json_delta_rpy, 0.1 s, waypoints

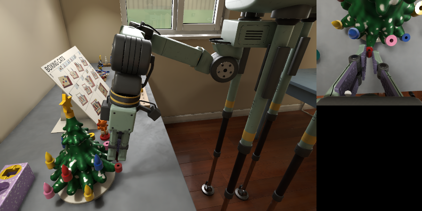R 563 413 110, 21 4 -98, 21 -98 0, 11. Base. Camera 432 728 422, 7 -87 -48, -100 -9 1

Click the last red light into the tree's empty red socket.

{"arm": {"position": {"x": 0.2, "y": -0.3, "z": -11.6}, "rotation": {"roll": 0.0, "pitch": 0.5, "yaw": -0.4}, "grip": 0.00}, "base": {"forward": -0.3, "left": -0.4, "turn_left": 0.0}}
